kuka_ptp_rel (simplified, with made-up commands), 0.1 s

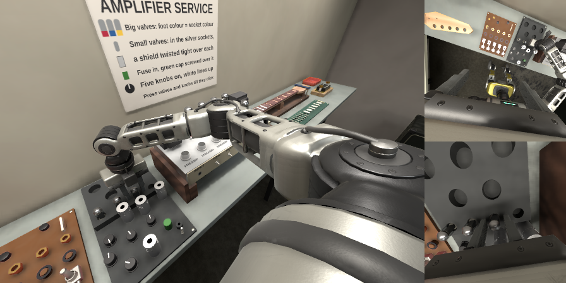R joints 74 29 -88 81 77 -83 58, 498 -133 42, 0 0 -100, -10 -100 0, 37. L joints 165 9 -145 56 163 -115 25, 373 155 578, 0 0 -100, 0 -100 0, 110. Torso joints 485. Base. Head -48 38. Camera 98 -64 497, 53 -59 -61, -74 -67 0

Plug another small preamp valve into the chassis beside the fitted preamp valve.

R: PTP_REL {A1 -0.04, A2 -0.02, A3 0.00, A4 -0.21, A5 -0.01, A6 0.06, A7 -0.19}
